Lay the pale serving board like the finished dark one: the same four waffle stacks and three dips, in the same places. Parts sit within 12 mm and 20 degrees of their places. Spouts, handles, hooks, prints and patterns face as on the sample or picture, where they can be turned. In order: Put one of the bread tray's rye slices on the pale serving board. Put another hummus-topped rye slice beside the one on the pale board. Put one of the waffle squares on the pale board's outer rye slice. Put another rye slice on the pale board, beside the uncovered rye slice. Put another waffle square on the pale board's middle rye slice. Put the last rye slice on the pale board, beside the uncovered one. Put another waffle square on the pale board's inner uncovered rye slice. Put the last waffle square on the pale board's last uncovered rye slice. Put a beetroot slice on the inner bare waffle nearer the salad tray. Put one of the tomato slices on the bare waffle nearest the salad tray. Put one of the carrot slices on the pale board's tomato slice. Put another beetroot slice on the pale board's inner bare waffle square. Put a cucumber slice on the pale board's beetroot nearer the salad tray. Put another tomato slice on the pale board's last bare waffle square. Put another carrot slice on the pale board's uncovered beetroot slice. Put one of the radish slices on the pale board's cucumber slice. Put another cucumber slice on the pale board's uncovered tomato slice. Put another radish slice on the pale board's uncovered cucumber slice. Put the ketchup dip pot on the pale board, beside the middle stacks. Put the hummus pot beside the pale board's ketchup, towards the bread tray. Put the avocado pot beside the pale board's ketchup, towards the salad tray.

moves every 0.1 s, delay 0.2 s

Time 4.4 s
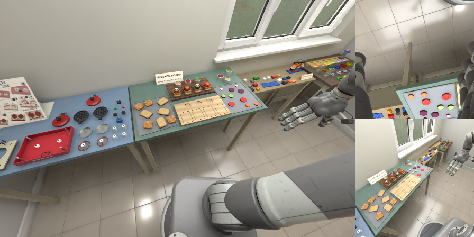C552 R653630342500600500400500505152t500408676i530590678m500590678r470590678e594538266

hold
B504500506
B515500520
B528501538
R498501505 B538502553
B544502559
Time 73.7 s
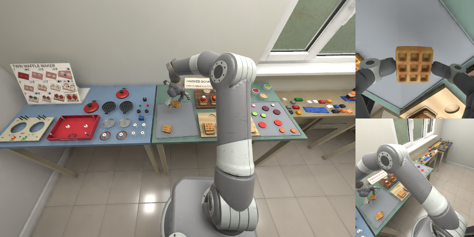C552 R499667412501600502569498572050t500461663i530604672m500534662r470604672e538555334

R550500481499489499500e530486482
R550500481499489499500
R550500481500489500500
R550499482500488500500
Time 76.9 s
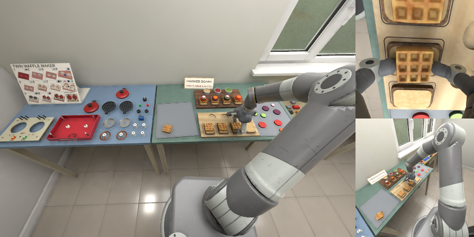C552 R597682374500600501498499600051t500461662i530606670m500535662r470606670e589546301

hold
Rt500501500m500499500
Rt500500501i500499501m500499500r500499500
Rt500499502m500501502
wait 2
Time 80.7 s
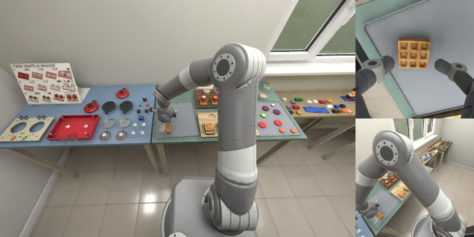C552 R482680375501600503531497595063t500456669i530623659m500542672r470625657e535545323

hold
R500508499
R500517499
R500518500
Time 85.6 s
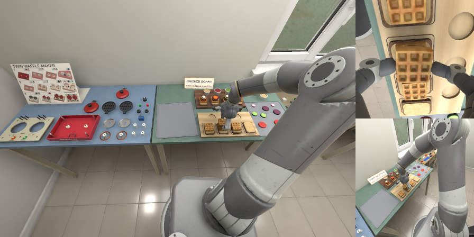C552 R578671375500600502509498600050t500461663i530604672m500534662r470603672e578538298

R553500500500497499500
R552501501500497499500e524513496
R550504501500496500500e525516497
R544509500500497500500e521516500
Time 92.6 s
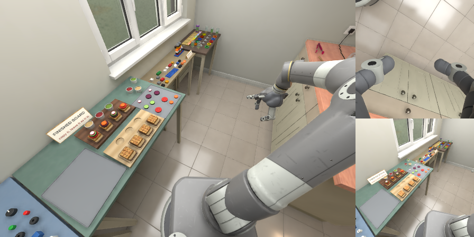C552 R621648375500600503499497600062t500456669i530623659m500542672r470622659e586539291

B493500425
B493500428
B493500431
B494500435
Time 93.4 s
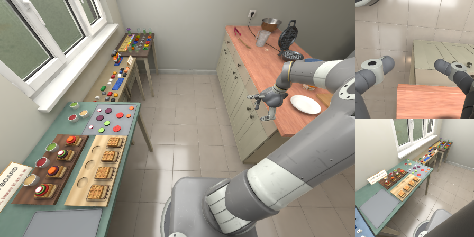C552 R621648375500600503499497600062t500456669i530623659m500542672r470622659e586539290

B496500461
B497500467
R499500501 B497500473
B498500479
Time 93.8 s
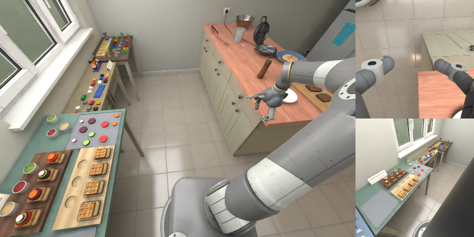C552 R620648375500600503499497600062t500456669i530623659m500542672r470622659e586539289

B498500485
R499499500500499500500 B499500492
hold
B504500505
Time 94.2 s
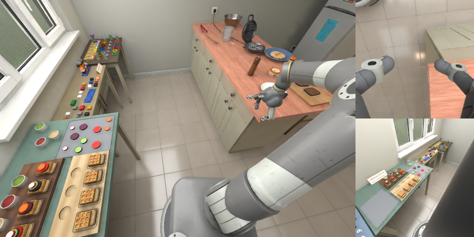C552 R620648375500600503498497600062t500456669i530623659m500542672r470622659e587539289

B509500513
B515500523
R499501502 B520501531
B525501538
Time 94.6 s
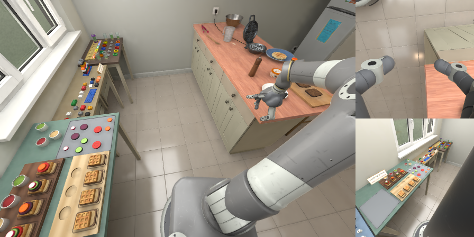C552 R620648375500600503498497600062t500456669i530623659m500542672r470622659e587539288

B530501544
R499500500 B535502550
B539502557
B543503561
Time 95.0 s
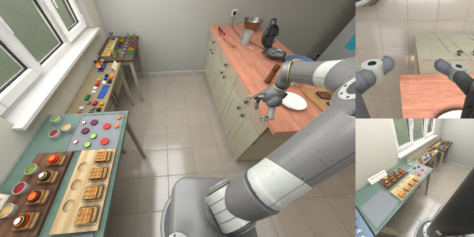C552 R620648375500600503498497600062t500456669i530623659m500542672r470622659e587539289

B547503567
R499500501 B550504571
B553504574
B555504577
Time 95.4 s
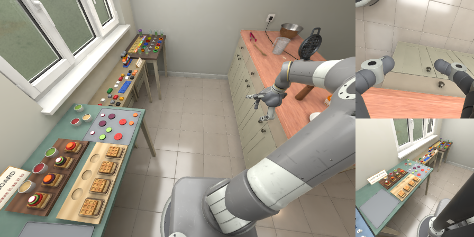C552 R620648375500600503498497600062t500456669i530623659m500542672r470622659e587539289

B557505579
B558505581
R499500501 B559505580
B559505580
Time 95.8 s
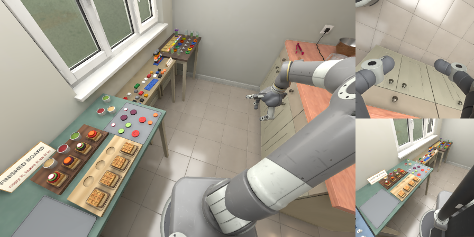C552 R619648375500600503498497600062t500456669i530623659m500542672r470622659e588539284

B559505581
B558505579
B557505577
B555505574
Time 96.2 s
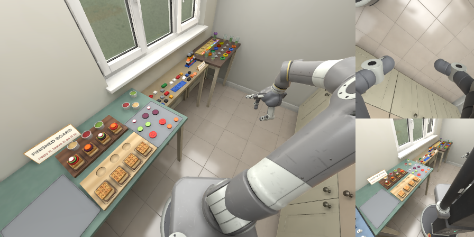C552 R620648375500600503498497600062t500456669i530623659m500542672r470622659e587539289

B553504571
B550504567
B546504563
B542503558
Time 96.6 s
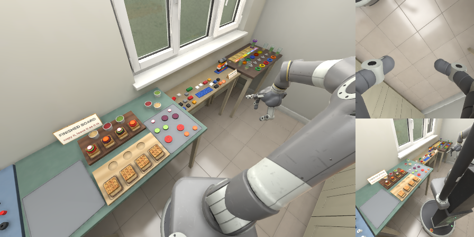C552 R620648375500600503498497600062t500456669i530623659m500542672r470622659e588539285

R500499499500500500500 B538503551
B535503546
R500500499 B530502539
B525502531
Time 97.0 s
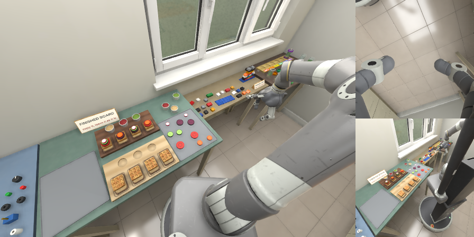C552 R620648375500600503498497600062t500456669i530623659m500542672r470622659e588539286

B519502524
B514501517
R501500499 B508501509
hold
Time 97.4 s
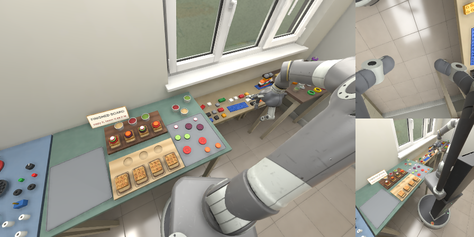C552 R620648375500600502498498600062t500456669i530623659m500542672r470622659e587539289

hold
R500499499
hold
hold
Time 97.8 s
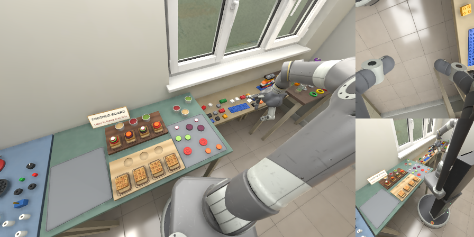C552 R620648375500600503498497600062t500456669i530623659m500542672r470622659e587539289

hold
hold
hold
B497500500
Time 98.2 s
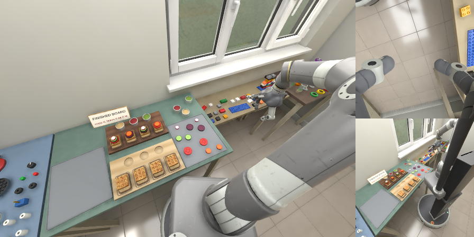C552 R620648375500600503498497600062t500456669i530623659m500542672r470622659e587539289

B489500500
B482500501
B484500505
hold
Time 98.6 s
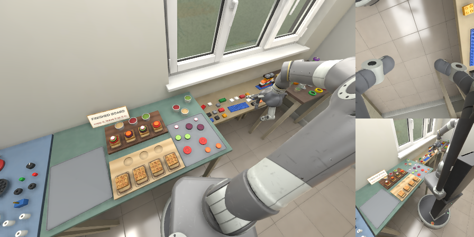C552 R620648375500600502498498600062t500456669i530623659m500542672r470622659e587539290

hold
hold
hold
hold
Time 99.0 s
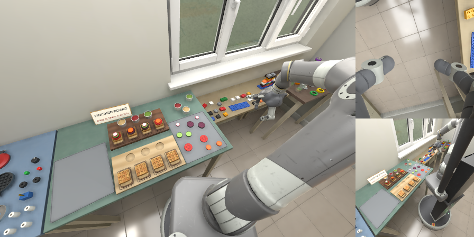C552 R620648375500600503498497600062t500456669i530623659m500542672r470622659e587539288

hold
hold
hold
hold
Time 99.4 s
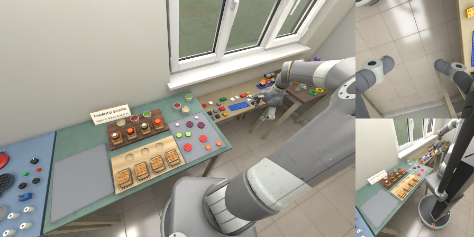C552 R620648375500600503498497600062t500456669i530623659m500542672r470622659e587539289

hold
R494500500500502500500t500504496i500502498m500496493r500502498
R487500501500504500500t500505492
R475500503500506500500m500496493
R463500504500509500500m500498496
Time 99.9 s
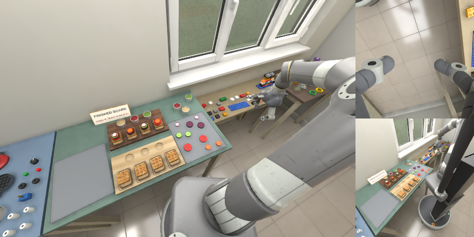C552 R619648375500600503499497600061t500457668i530623659m500541671r470622659e586539289

R453501504500512500500t500501501m500499500
R447502505500514500500t500500504i500500499m500495499r500501499
R445504505500515500500t500499501i500503497m500500499r500503497
R445506505501515500500t500499502i500503497m500499499e481494504
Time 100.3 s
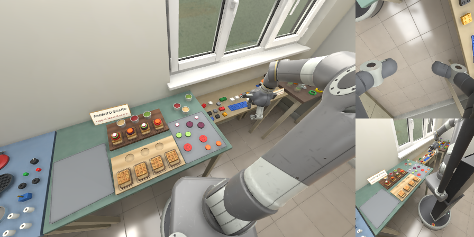C552 R601649377501600503516497599051t500462661i530622660m500536664r470621660e576534290

R446508505501514500500t500502499i500503498m500497497r500502498
R447510505500514501500t500501498i500505496m500501500r500505496
R447514506500514501500m500502500
R448518505500514500500
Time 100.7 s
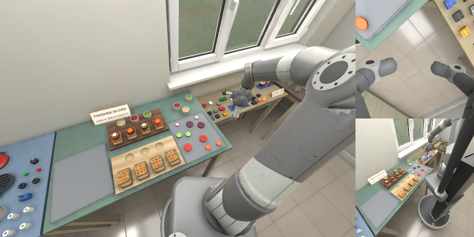C552 R580651379502600503535496594050t500461663i530620661m500534663r470620661e570532292

R450522504500513500500t500499499
R453527505501512500500
R459535504501511500500
R466540503501510500500e496515529
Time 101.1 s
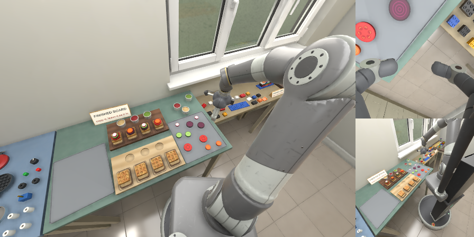C552 R557659382502600502554497584050t500463661i530623658m500536662r470623659e563533300

R477541502501506501500e499517528
R487537501501503501500e499516524
R494527500i500502498
R498516500500501500500
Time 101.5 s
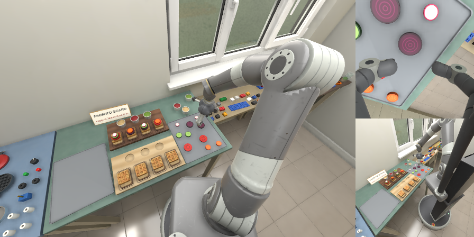C552 R542678383503600503565496576051t500462660i530623658m500536662r470623659e560541314

R500507500
hold
hold
hold
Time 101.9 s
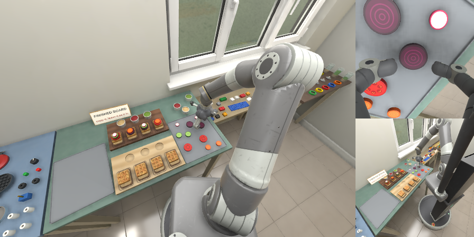C552 R541684383503600502566496575051t500462660i530623659m500536662r470623659e560543318

R500506500
R499512499
R499512499
R500509500
R501505500
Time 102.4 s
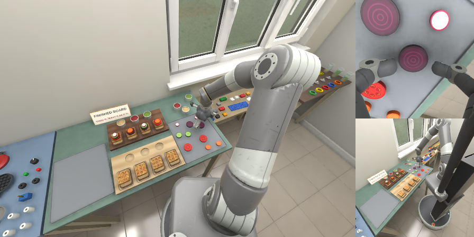C552 R541687383503600502567497575051t500462660i530623659m500536662r470623659e560544319

hold
hold
hold
R500501500t500505498i500502498m500495498
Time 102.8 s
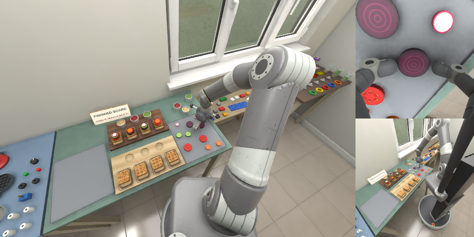C552 R541689383503600502566496575051t500462660i530623659m500536662r470623659e560545321

hold
R500501500t500505498
Rm500497499
Rm500495499
Rt500497501m500497499r500501499
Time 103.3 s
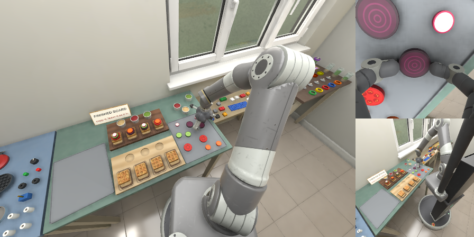C552 R541690383503600502566496575042t500466658i530622659m500532661r470623659e560546321

Rt500498501i500499500m500496498r500498501
Rt500499501i500497502m500498499r500496503
Rt500503498i500496503m500495499r500496504
Ri500499501r500498501
